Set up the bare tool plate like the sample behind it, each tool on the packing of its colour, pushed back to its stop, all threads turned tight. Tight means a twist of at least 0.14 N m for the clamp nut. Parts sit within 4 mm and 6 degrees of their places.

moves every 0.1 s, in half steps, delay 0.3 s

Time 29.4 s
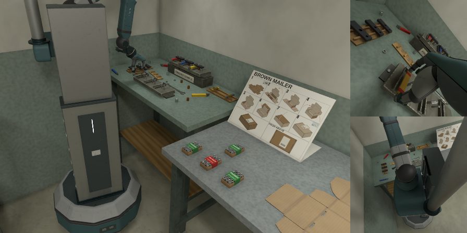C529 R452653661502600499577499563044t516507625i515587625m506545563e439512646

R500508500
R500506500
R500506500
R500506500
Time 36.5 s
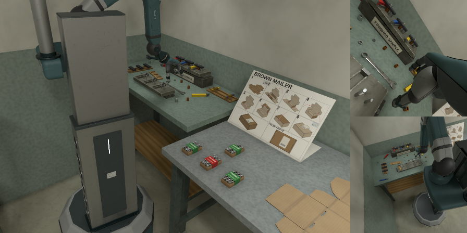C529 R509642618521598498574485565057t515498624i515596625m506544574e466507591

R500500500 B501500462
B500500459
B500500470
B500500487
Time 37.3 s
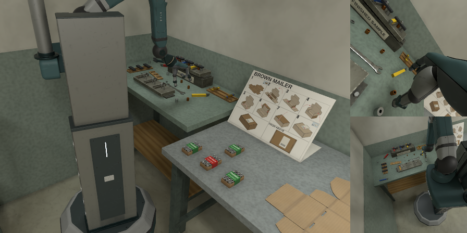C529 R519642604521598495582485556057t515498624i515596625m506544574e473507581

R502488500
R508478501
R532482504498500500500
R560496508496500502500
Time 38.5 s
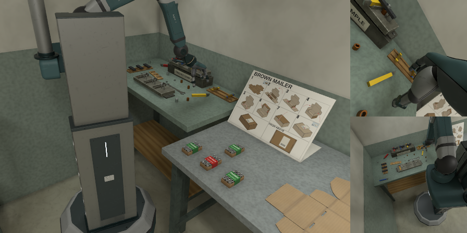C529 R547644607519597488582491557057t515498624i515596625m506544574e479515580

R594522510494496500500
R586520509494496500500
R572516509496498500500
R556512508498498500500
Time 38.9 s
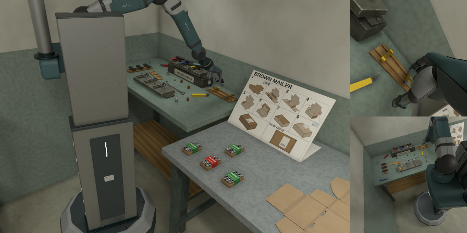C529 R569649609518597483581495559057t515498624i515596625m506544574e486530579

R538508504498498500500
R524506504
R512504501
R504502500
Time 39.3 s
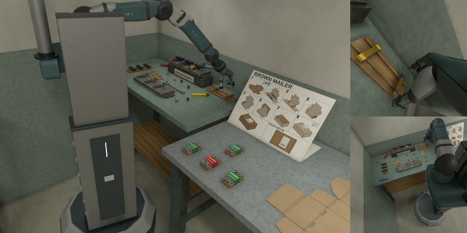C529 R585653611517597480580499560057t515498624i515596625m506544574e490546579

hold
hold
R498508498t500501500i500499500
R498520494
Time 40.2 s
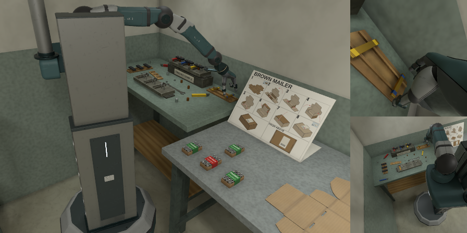C529 R588657610518596480580498560056t515499624i515595625m506544574e491554579

hold
hold
hold
Rt500512500i500488500
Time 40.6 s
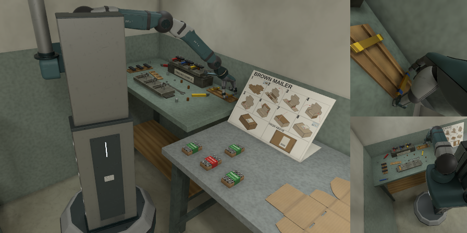C529 R588662610518596480580498560056t515499624i515595625m506544574e491558579

hold
Rt500502500i500499500
Rt500503500i500499500m500500499
Rt500508501i500492501m500500497
Rt501514500i501486500
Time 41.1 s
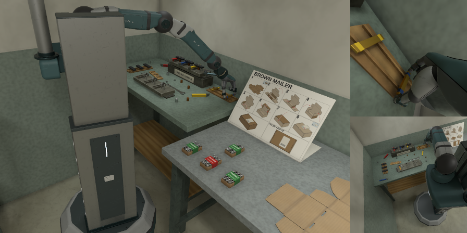C529 R588662610518596480580498560045t515506624i515587626m506544574e491559579

Rm500500497
Rt501513499m500500497
Rm500500497
Rm500500497
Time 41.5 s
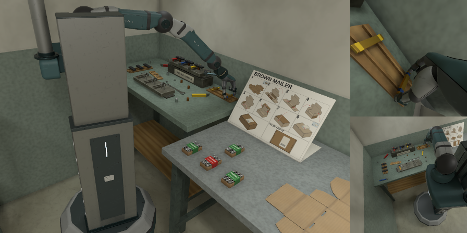C529 R588662610518596480580498560043t515507625i515587626m506544571e491558579

Rm500500497
hold
Rm500500497
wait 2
R498488500t500512500m500501498
R492476499
R472466502500498500500
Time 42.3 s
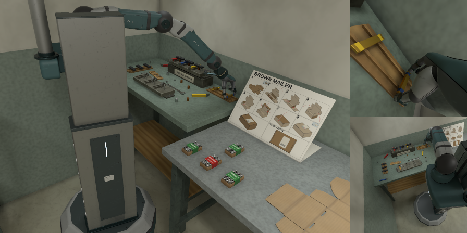C529 R588662610518596480580498560043t516507624i515587626m506544565e491558579

R446464503
R422464503500496500500
R404470504500494502500
R395472505500492502500
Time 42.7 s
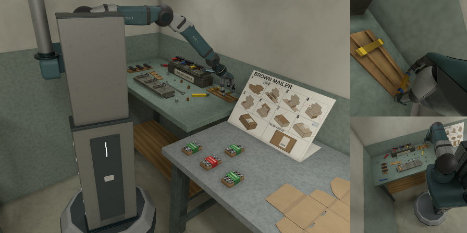C529 R584657610518596480579498561044t515507625i515587626m506545563e490551579

R395472505500492502500
R395472505500492502500
R395474505500492502500
R403476506500492502500
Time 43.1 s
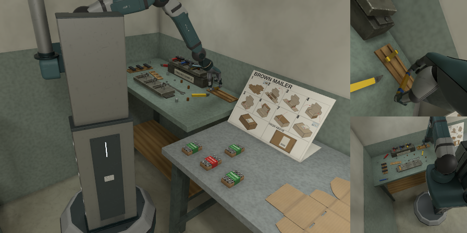C529 R564650611519596481576498565044t515507625i515587626m506545563e486531581

R416478505500492502500
R430482506500494502500
R444486504500494500500
R460490503
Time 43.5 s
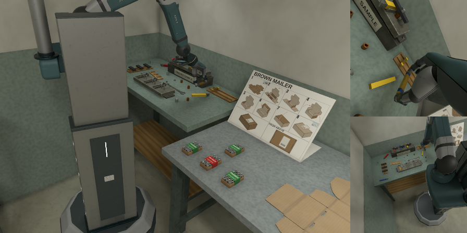C529 R543645612520596482572498569044t515507625i515587626m506545563e479516583

R474494502500498502500
R488498501
hold
hold
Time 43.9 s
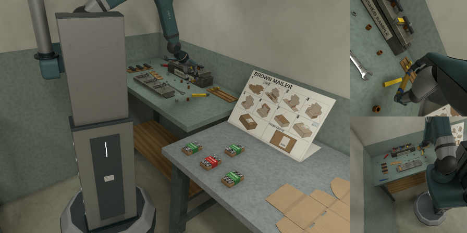C529 R532642613521596483570498571044t515507625i515587626m506545563e474510584

B502500503
B509500514
B519501531
B529501547
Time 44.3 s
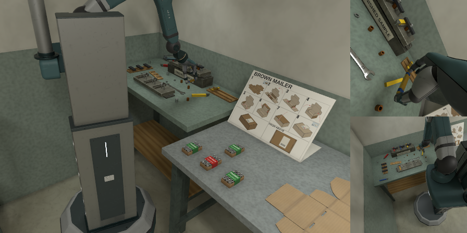C529 R531642613520596483570498572044t515507625i515587626m506545563e473509584

R496500506 B536502557
B542502566
B544503571
B545503571
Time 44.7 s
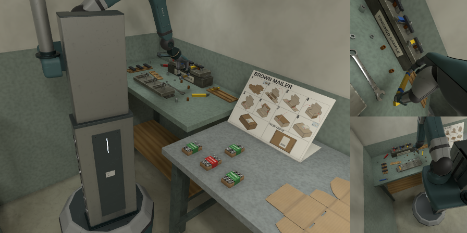C529 R519642633522596485562498578044t515507625i515587626m506545563e466509595

R498498500500498498500 B542503568
B538502559
R500498498500500500500 B531502549
R502500498 B523501536
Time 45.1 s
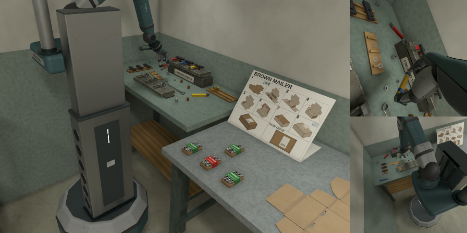C529 R487642669525596490544498590044t515507625i515587626m506545563e444509621

R502500498 B513501520
B504500504
R504498498 B501500491
R502498498 B503500481
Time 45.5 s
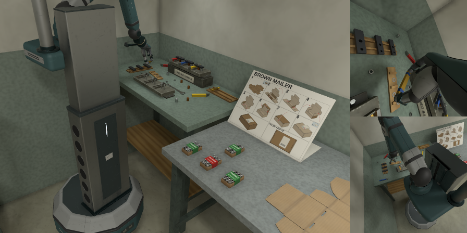C529 R463642689527596493531498595044t515507625i515587626m506545563e425509637

B507500470
R498500502 B510500460
B512500450
R502500498 B513500441
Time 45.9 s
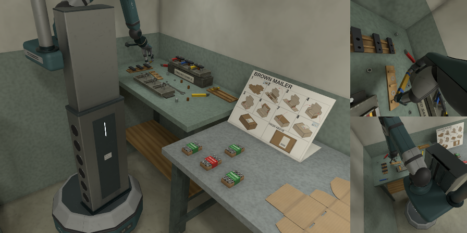C529 R467642686526596492535498594044t515507625i515587626m506545563e425509637

B514500434
B516499428
B517499423
B518499420
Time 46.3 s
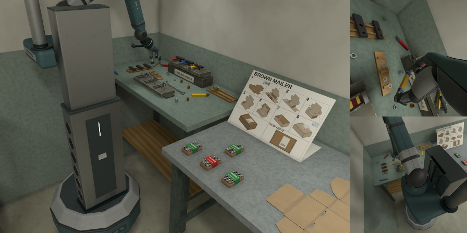C529 R480642677525596488549498587044t515507625i515587626m506545563e431509635

R502500498 B518499418
R502500498500502500500 B519499417
B518499418
R500498500500500500500 B518499421
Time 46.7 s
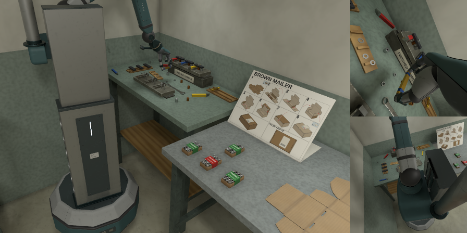C529 R497642660521596483567498574044t515507625i515587626m506545563e439509630

B517499425
B516499430
R500500502 B514499437
B512499446
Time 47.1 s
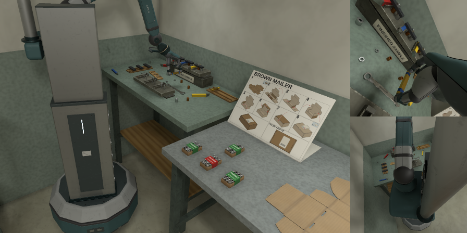C529 R509642638517596479583498556044t515507625i515587626m506545563e446509623

B510499455
B508500466
R498500500 B506500476
B503500486
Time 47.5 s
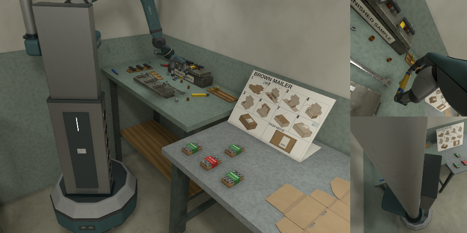C529 R515642621513596476591498541044t515507625i515587626m506545563e450509616

R500498502
hold
hold
hold
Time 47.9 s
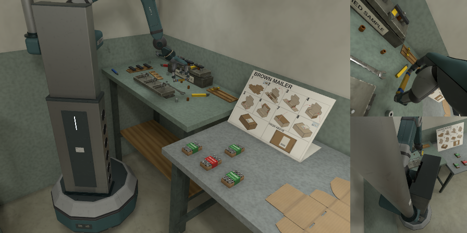C529 R517642614511596475594498535044t515507625i515587626m506545563e452509613

R500488500 B500500500
R494476502
R473474514500496500500
R450484527500494500500
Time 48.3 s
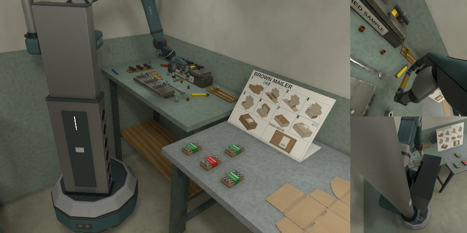C529 R517642614511596475594498535044t515507625i515587626m506545563e452509613

R429498540500490500500
R415512547500488500500
R409520550500486502500
R407520552500484502500
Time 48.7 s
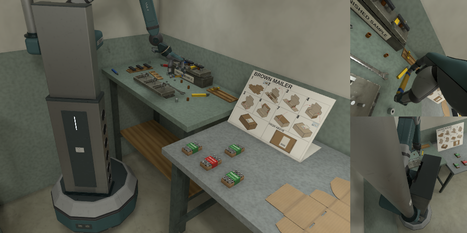C529 R510637618512596476593498538044t515507625i515587626m506545563e448504614

R407520552500484500500
R409520550500482500500
R415518549500482502500
R425516543500484502500
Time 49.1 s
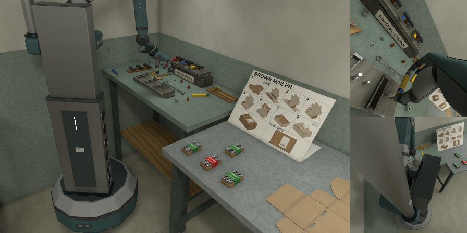C529 R490641629515596477588498548044t515507625i515587626m506545563e447502621

R438514536500486500500
R450512529500488500500
R465508522500492500500
R477504515502494500500
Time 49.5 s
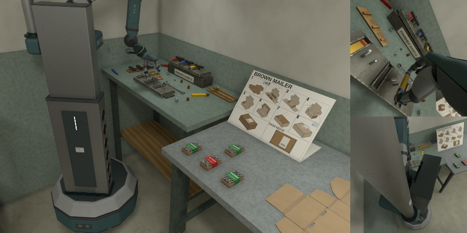C529 R473645638517596478581498558044t515507625i515587626m506545563e447505629

R488502507
hold
R500500502500500502500
hold
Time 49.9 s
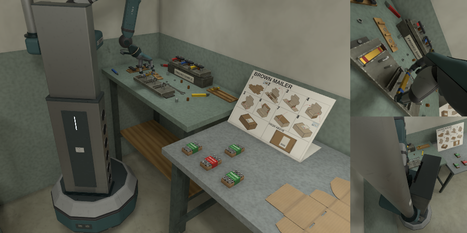C529 R466646642519596480578498563044t515507625i515587626m506545563e447508635

Rt501513500
R500500500
R500506502
R500516502
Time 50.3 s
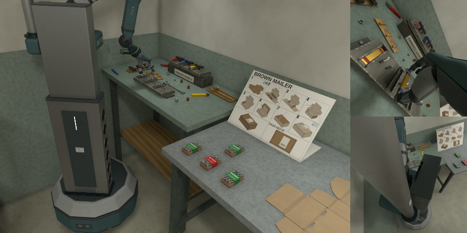C529 R466646642518596480578499563044t515507625i515587626m506545563e447507635

R500524502500500498500
R500530502
R500528500
R500524500
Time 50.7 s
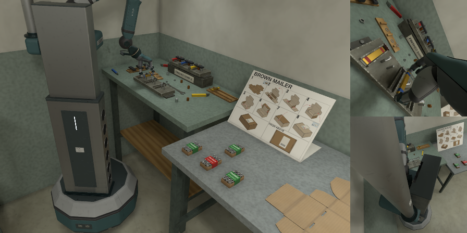C529 R466649642518596480578498563044t516507625i515587626m506545563e448509636

R498516500
R500510500
R500506500
R500504500
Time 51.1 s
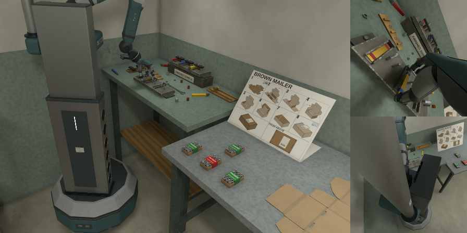C529 R466654642519596480578498563044t516507625i515587626m506545563e452516637

hold
R500502500
R500502500
hold
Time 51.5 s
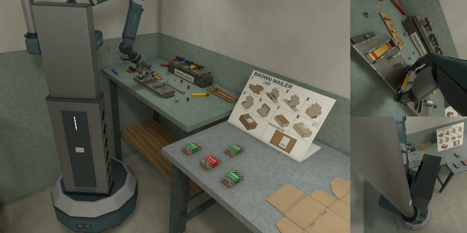C529 R466656642519596480578498563044t516507625i515587626m506545563e453518637

hold
R498500500t501509500i500491500
R496500500t500503500i500497500
R496500498t500499500i500501500
Rt500497500i500503500
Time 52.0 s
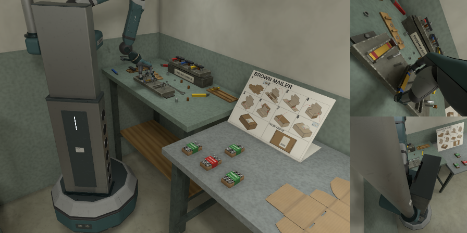C529 R466656642519596480578498563044t516507625i515587626m506545563e453518637

R498498498502500496500t500495500i500505500
R498496500502500492500t500494500i500506500m500499505
R498498500505502488500i500504500m500500506
R500498500507502486500m500500506
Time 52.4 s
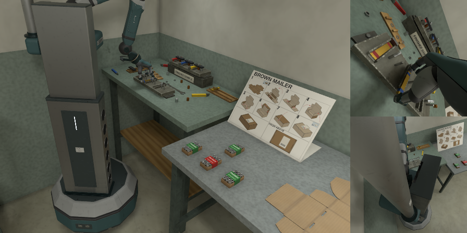C529 R466656642519596480578498563047t516505625i515589626m506545563e453519637

R502496500507502484500m500500506
R502496500507502484500m500499505
R502496502507500484500m500499504
R504496504507500486500
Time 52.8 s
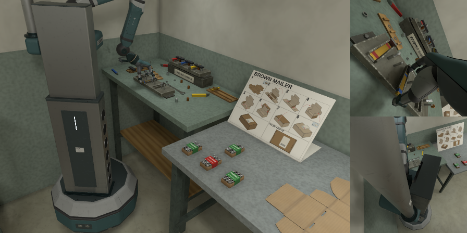C529 R466656642526595483578490562055t516500625i515594626m506545568e454522638

R508496506505500488500m500500501
R509496509504500492500
R511498511
R513500511502500498500
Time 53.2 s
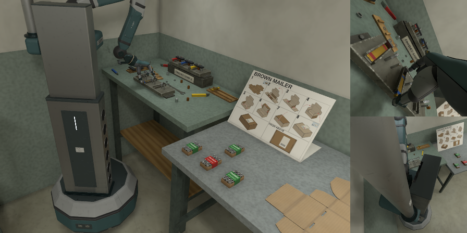C529 R467654643536592488576478561055t516499625i515594626m506543574e456528639

R513500509502500500500
R510500507
hold
Rt500501500
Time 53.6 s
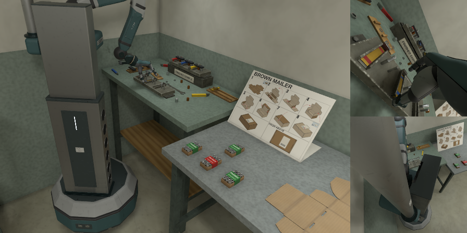C529 R469654645540591490575474560055t516499625i515594626m506544574e456529640

hold
hold
R498488498t499501500i500501500
R498476498
R504456500
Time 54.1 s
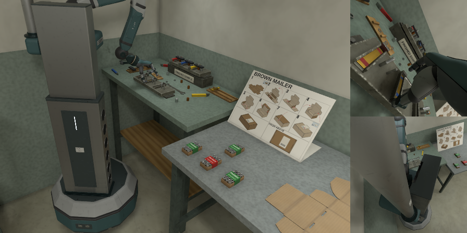C529 R471654645539592490576474560057t515497624i515594626m506544574e456528640

R516440503
R536428504498502500500
R558430504496502502500t501500500
R580450499494504502500
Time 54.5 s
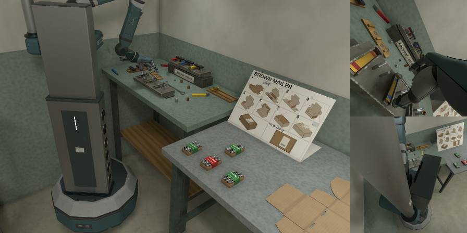C529 R471647645539592490576474560057t515498624i515595626m506544574e454522639

R597476492492504501500
R605492489492506503500
R607496489492504503500
R605498487492504503500
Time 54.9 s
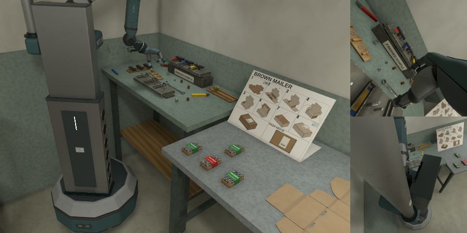C529 R485635645538591487577476559056t515498624i515595626m506544574e445505633

R605500487492504503500
R605500487492502503500
R605498487492502503500
R605498487492500503500
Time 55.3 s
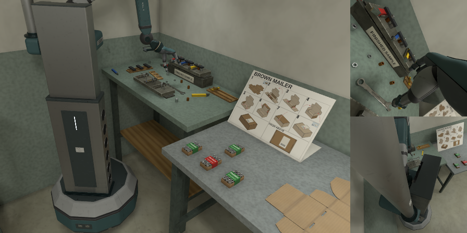C529 R507635643535592480580482558056t515498624i515595626m506544574e446504629

R605498489492500503500
R605498489494500504500
R605500489494500502500
R603500488494498502500
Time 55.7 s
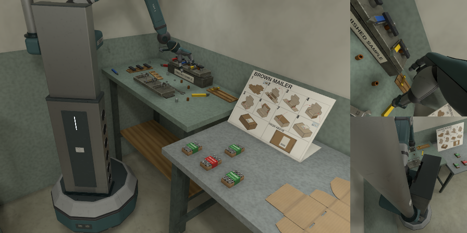C529 R530634640532591474580489559056t515498624i515595626m506544574e451509626

R603502486492498503500
R601512488494498504500
R593528490494498502500
R563552494496498502500
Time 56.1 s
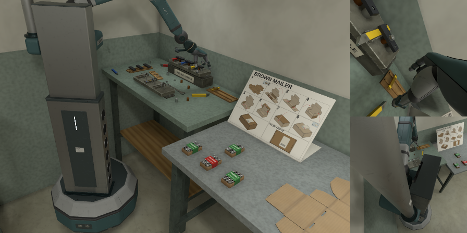C529 R553634637529591469580494559056t515498624i515595626m506544574e457520624

R532568498
R512566501
R504554500
R500540500
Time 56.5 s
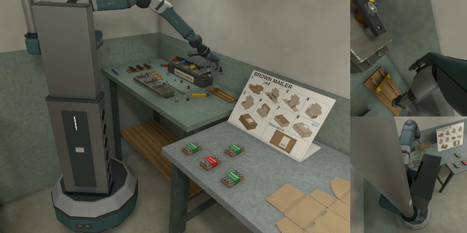C529 R569642635526590466580499560056t515498624i515595626m506544574e463539623

R498526500
R498512502
R500502502
hold
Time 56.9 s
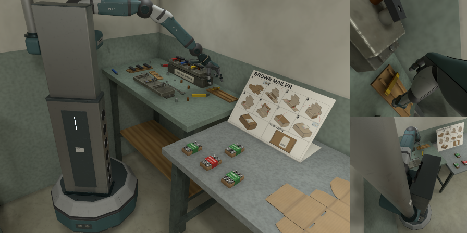C529 R570653635527590466580499560056t515498624i515595626m506544574e465551623

R500500500
R500502500t500501500
R500510498t500505501i500496501m500500499
R500520496t500501500i500501500m500500501
R500530496500502502500t500504500i500497500m500500499
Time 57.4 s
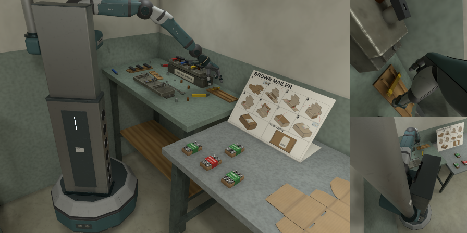C529 R570654635527590466580499560056t515498624i515595626m506544574e465552623

R500532498t500507500i500494500m500500497
R500528500t500510501i500490501
R500520500500500500500t500496500i500503500m500500501
Rt500492499i500506499m500500503
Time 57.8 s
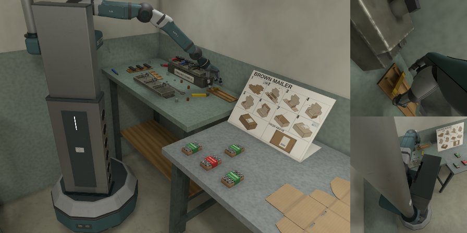C529 R570659634526590466580499560052t515502625i515593626m506544574e465556623

Rt500492499i500507499
Rt500496499i500503499
Rt500499500i500501500
Rt500507500i500495500
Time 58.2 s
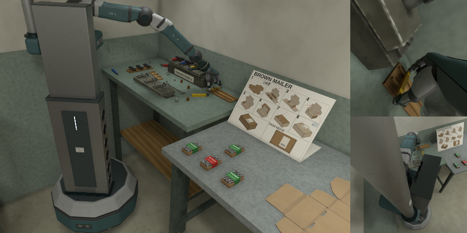C529 R570662634526591466580499560053t515500625i515593626m506544574e465561623

Rt500513500i500488500
hold
Rt500502500i500499500
Rt500506500i501496500m500500498
Rt500511500i501490500m500500497
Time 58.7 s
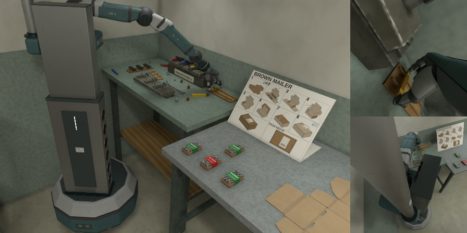C529 R570662634526591466580499560048t515504624i515590626m506544574e465561623

Rt500513500i501487500m500500497
Rt500515500i500486500m500500497
Rm500500497
Rt501514499m500500497
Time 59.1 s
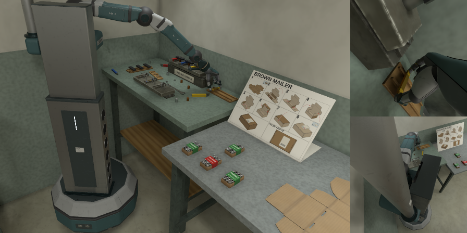C529 R570662634526591466580499560043t515507624i515588625m506544572e465561623

Rm500500497
hold
Ri501485499m500500497
hold
Rm500500497
R500498500
R500488500
